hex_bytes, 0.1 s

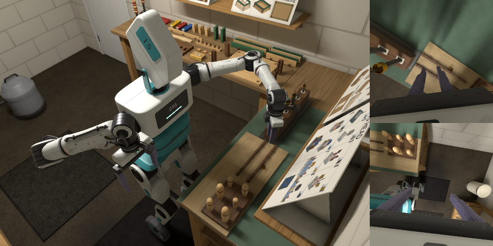R -243 837 583, 0 100 0, -65 0 -76, 128. L 308 1054 909, 0 100 0, 1 0 -100, 36. Base. Camera 1182, -7 71 70, 99 10 0

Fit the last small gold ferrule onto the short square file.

8008008008008008000007CE8BE8927F9804961B8A800800800
